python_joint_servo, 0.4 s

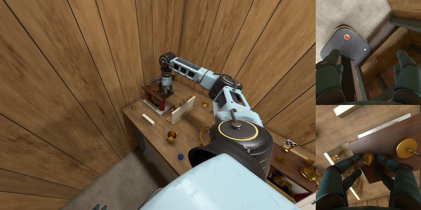R joints 63 68 -54 81 -101 98 -151, 491 -461 934, 0 0 -100, 94 -34 0, 31, tips 19 -24 131, 19 24 131, -19 23 131, -19 -23 131. L joints -42 12 0 132 -150 81 -40, 239 171 709, 11 -37 -92, 67 -65 34, 112, tips 19 66 131, 19 -66 131, -19 -66 131, -19 66 131. Torso joints 672. Base. Head -42 45. Camera 112 -56 1374, 53 -47 -71, -67 -74 0
right.servo_j([1.093, 1.191, -0.951, 1.421, -1.766, 1.707, -2.630])
right.gripper.move(0.031)
right.move_thumb(0.019, -0.024, 0.131)
right.move_index(0.019, 0.024, 0.131)
right.move_middle(-0.019, 0.023, 0.131)
right.move_ring(-0.019, -0.023, 0.131)
left.servo_j([-0.728, 0.204, -0.001, 2.310, -2.622, 1.410, -0.698])
left.gripper.move(0.112)
left.move_thumb(0.019, 0.066, 0.131)
left.move_index(0.019, -0.066, 0.131)
left.move_middle(-0.019, -0.066, 0.131)
left.move_ring(-0.019, 0.066, 0.131)
torso.move(0.672)
base.move(0.000, 0.000, 0.000)
head.move(-0.731, 0.784)

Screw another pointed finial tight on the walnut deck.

right.servo_j([1.094, 1.190, -0.950, 1.413, -1.768, 1.707, -2.630])
right.gripper.move(0.022)
right.move_thumb(0.019, -0.019, 0.130)
right.move_index(0.019, 0.019, 0.130)
right.move_middle(-0.019, 0.018, 0.131)
right.move_ring(-0.019, -0.018, 0.130)
